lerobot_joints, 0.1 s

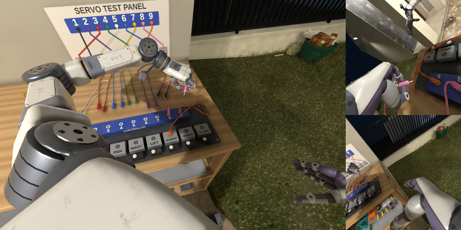R joints 14 67 -25 128 -91 40 -130, 426 -143 106, -21 82 -53, 98 15 -15, 96, tips 15 -12 123, 21 106 124, 4 106 125, -13 107 122, -28 104 102. L joints 41 76 -41 101 -57 54 105, 522 315 115, 33 -21 -92, -19 94 -29, 2, tips 17 -34 107, 19 -57 108, 6 -45 62, -10 -43 56, -22 -42 51. Torso joints 618. Base. Head 40 50. Camera 109 49 525, 49 41 -77, 64 -77 0
{"right_j1.pos": 13.9, "right_j2.pos": 67.2, "right_j3.pos": -24.8, "right_j4.pos": 127.6, "right_j5.pos": -91.0, "right_j6.pos": 40.1, "right_j7.pos": -129.5, "right_grip.pos": 100, "right_thumb_x.pos": 15.0, "right_thumb_y.pos": -12.1, "right_thumb_z.pos": 123.1, "right_index_x.pos": 21.1, "right_index_y.pos": 105.7, "right_index_z.pos": 124.2, "right_middle_x.pos": 4.0, "right_middle_y.pos": 106.3, "right_middle_z.pos": 125.3, "right_ring_x.pos": -12.5, "right_ring_y.pos": 106.7, "right_ring_z.pos": 121.6, "right_little_x.pos": -28.1, "right_little_y.pos": 104.4, "right_little_z.pos": 102.2, "left_j1.pos": 41.0, "left_j2.pos": 75.7, "left_j3.pos": -40.9, "left_j4.pos": 101.2, "left_j5.pos": -57.1, "left_j6.pos": 54.4, "left_j7.pos": 105.3, "left_grip.pos": 2, "left_thumb_x.pos": 17.2, "left_thumb_y.pos": -34.1, "left_thumb_z.pos": 106.5, "left_index_x.pos": 18.5, "left_index_y.pos": -56.5, "left_index_z.pos": 107.7, "left_middle_x.pos": 6.2, "left_middle_y.pos": -44.8, "left_middle_z.pos": 62.4, "left_ring_x.pos": -10.0, "left_ring_y.pos": -43.4, "left_ring_z.pos": 55.5, "left_little_x.pos": -21.9, "left_little_y.pos": -41.9, "left_little_z.pos": 50.7, "t1.pos": 618.0, "forward.pos": 0.0, "left.pos": 0.0, "turn_left.pos": 0.0, "pan.pos": 39.9, "tilt.pos": 50.1}

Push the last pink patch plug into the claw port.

{"right_j1.pos": 13.8, "right_j2.pos": 67.4, "right_j3.pos": -24.7, "right_j4.pos": 127.6, "right_j5.pos": -91.0, "right_j6.pos": 40.0, "right_j7.pos": -129.6, "right_grip.pos": 100, "right_thumb_x.pos": 14.9, "right_thumb_y.pos": -12.0, "right_thumb_z.pos": 123.1, "right_index_x.pos": 21.1, "right_index_y.pos": 105.6, "right_index_z.pos": 124.3, "right_middle_x.pos": 3.9, "right_middle_y.pos": 106.3, "right_middle_z.pos": 125.3, "right_ring_x.pos": -12.6, "right_ring_y.pos": 106.7, "right_ring_z.pos": 121.6, "right_little_x.pos": -28.1, "right_little_y.pos": 104.3, "right_little_z.pos": 102.2, "left_j1.pos": 40.0, "left_j2.pos": 76.3, "left_j3.pos": -40.1, "left_j4.pos": 103.5, "left_j5.pos": -56.0, "left_j6.pos": 53.0, "left_j7.pos": 102.1, "left_grip.pos": 0, "left_thumb_x.pos": 18.3, "left_thumb_y.pos": -40.8, "left_thumb_z.pos": 103.8, "left_index_x.pos": 19.5, "left_index_y.pos": -50.5, "left_index_z.pos": 104.7, "left_middle_x.pos": 6.2, "left_middle_y.pos": -44.8, "left_middle_z.pos": 62.4, "left_ring_x.pos": -10.2, "left_ring_y.pos": -43.7, "left_ring_z.pos": 55.3, "left_little_x.pos": -21.5, "left_little_y.pos": -41.9, "left_little_z.pos": 50.7, "t1.pos": 618.0, "forward.pos": 0.0, "left.pos": 0.0, "turn_left.pos": 0.0, "pan.pos": 39.8, "tilt.pos": 50.0}
